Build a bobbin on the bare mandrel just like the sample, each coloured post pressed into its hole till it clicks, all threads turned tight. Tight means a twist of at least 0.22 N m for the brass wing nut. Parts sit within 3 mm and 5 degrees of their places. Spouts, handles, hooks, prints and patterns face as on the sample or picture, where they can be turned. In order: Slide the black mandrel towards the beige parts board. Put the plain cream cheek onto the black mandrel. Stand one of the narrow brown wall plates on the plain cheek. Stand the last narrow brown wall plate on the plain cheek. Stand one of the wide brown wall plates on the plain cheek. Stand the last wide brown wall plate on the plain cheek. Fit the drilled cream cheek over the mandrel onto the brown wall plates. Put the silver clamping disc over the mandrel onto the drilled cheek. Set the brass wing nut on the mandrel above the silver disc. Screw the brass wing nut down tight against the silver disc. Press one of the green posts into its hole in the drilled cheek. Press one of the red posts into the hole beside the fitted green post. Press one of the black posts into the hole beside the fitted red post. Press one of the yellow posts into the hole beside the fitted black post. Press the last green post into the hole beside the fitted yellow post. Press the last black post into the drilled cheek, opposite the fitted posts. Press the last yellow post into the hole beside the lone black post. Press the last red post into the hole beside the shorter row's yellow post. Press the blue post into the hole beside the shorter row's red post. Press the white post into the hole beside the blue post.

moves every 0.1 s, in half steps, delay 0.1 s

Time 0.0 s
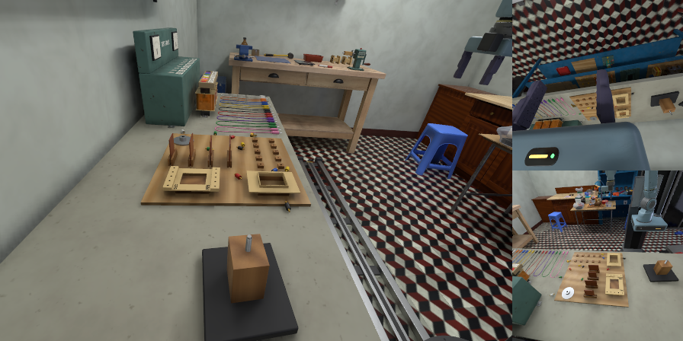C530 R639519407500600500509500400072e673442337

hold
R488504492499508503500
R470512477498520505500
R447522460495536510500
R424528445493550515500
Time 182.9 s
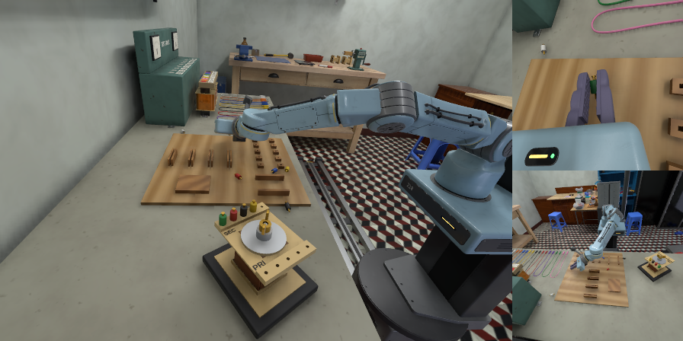C530 R485582453462547579592515536010e580534393

R511516490475512473500
R506520493486506486500
R504514499
R503506501499500498500
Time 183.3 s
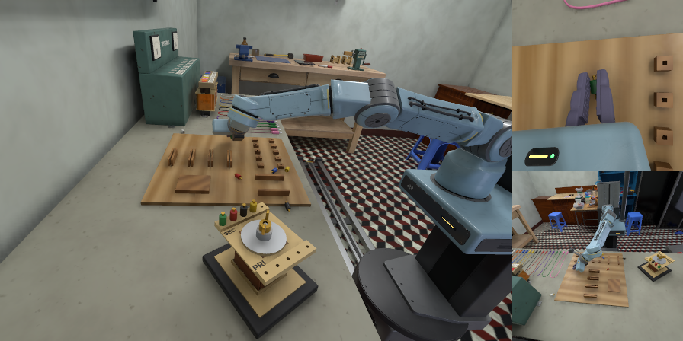C530 R487586450480566572597502525010e577536404

R500502500
hold
hold
R500506500
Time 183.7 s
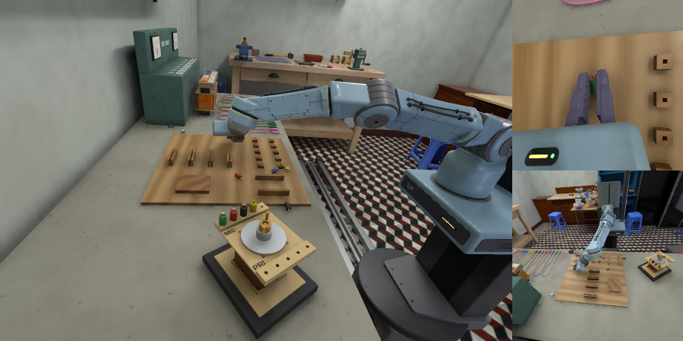C530 R488587450481567572597501525010e577537404

R500514500
R500518500
R498514501
R498508501
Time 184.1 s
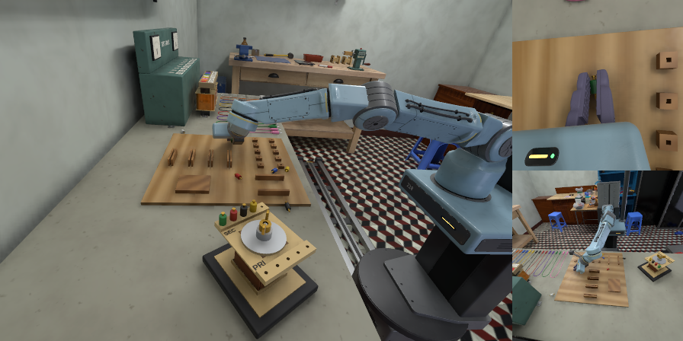C530 R488589450481567572597501525010e577538404

R501504502
hold
hold
hold
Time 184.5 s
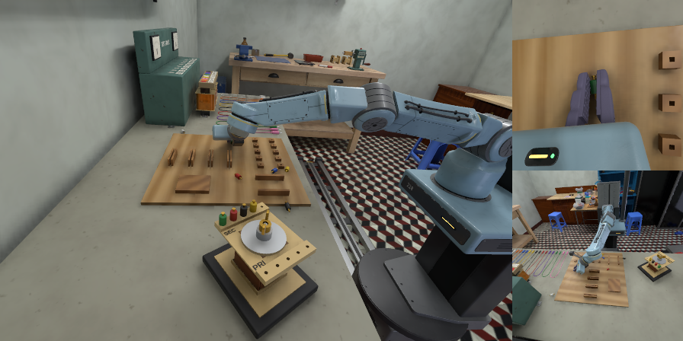C530 R488590451481567572597501525010e576539404

R499500498501500502510
R500500500501500502506
R500500500500500500500
hold
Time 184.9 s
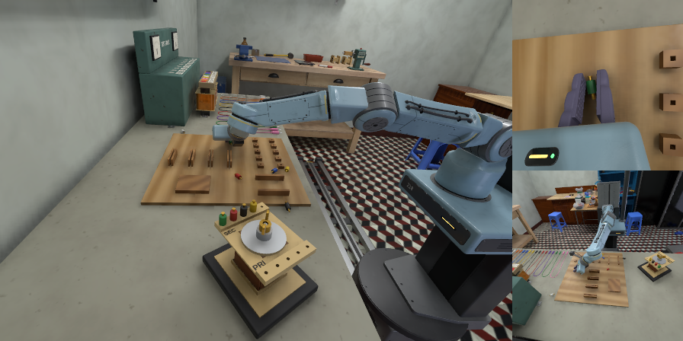C530 R487590450480566572597502525016e577539403

hold
hold
R502484499498500501500
R504470494494502500500
R506472476480504503500
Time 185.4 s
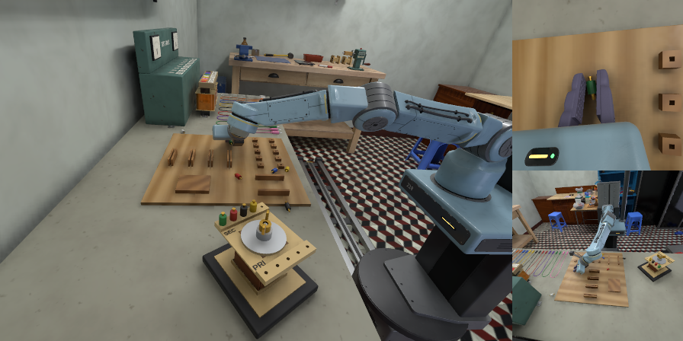C530 R488589451480567572597501525016e577538404

R504486460463508505510
R506490440446512505500
R509492426434516505500
R510492417429518503500
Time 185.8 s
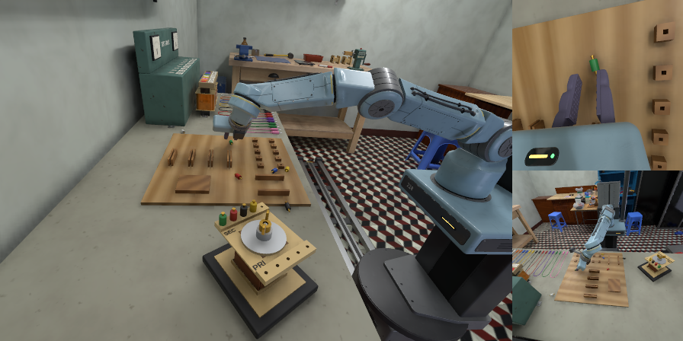C530 R489585442482583553598510518026e578529407

R508490414425520500500
R508490414426522496500
R510488413425522494500
R509486420433520493500
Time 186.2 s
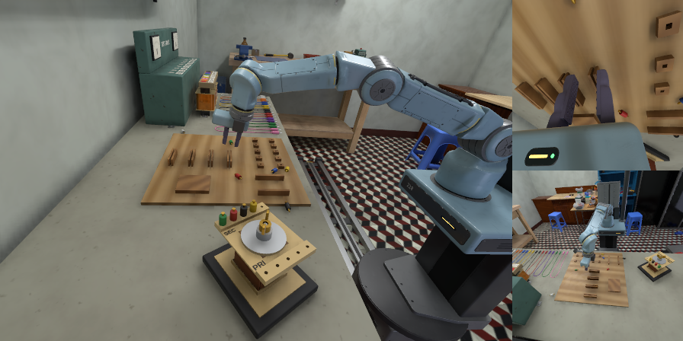C530 R491583423486599505599514496026e579524415

R507486433442516492500
R505490449454512491500
R503494467469508492500
R502498482484504497500
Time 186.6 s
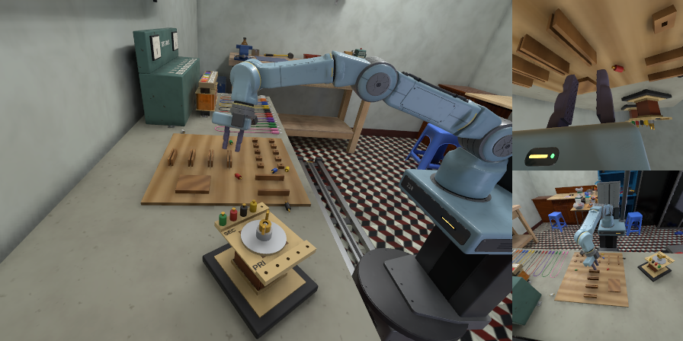C530 R492580408489593464598503479026e579525422

R502502495496502500500
hold
hold
hold
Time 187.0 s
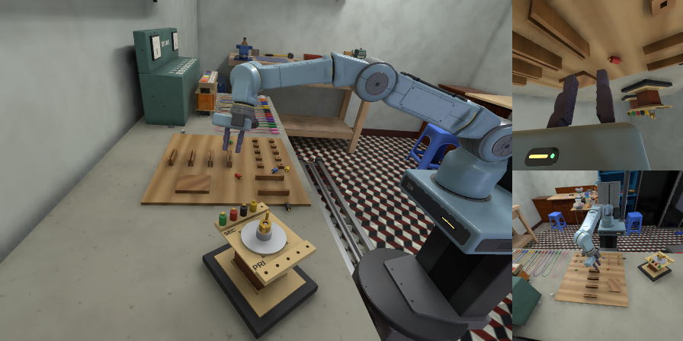C530 R493579406490590458597500477026e579525423

hold
hold
R501502502
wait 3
B500496500
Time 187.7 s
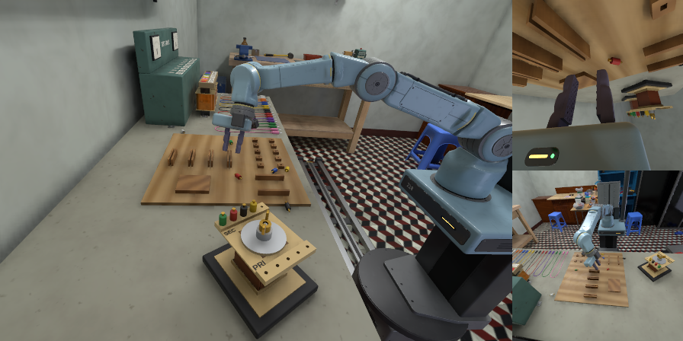C530 R493580406490590458597500477026e579525423

B500486500
R499500503 B501471500
B501458500
B500449500
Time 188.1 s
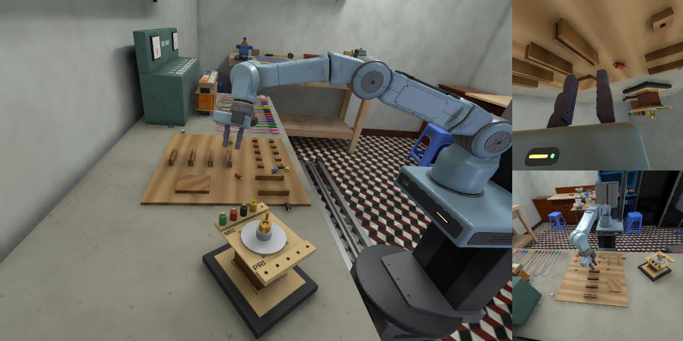C530 R492580415490590458597501477026e578525429

B500445500
B500446500
B500452500
B500462500
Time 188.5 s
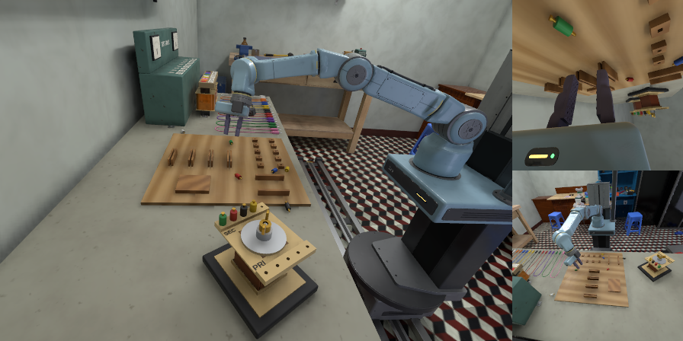C530 R490580439490590458597500477026e576525453

B500475500
B500489500
hold
hold
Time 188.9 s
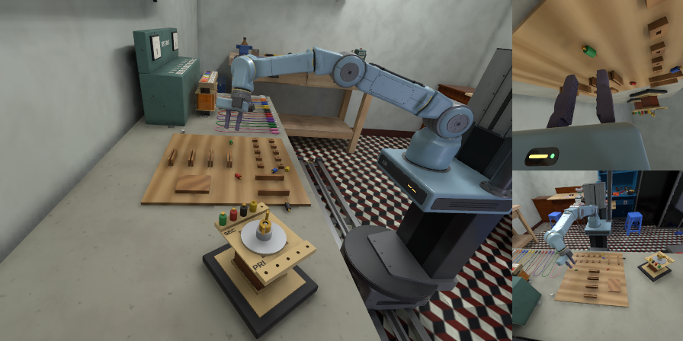C530 R489580448490590458597500477026e575525465

hold
hold
hold
R500512500
R500522500
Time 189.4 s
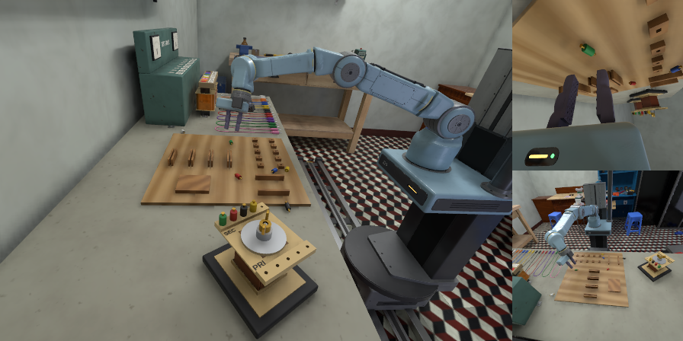C530 R489580448490590458597500477026e576525464

R500526500
R500522500
R500512500
hold
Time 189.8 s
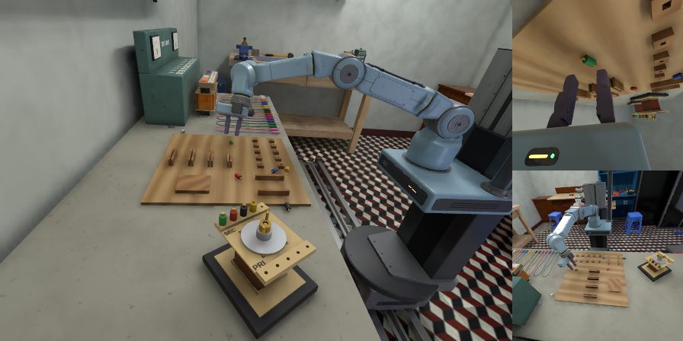C530 R489585448490590458597500477026e575527464

hold
R500500500
R499502498
R498514494492494501500
R497526491484488502500
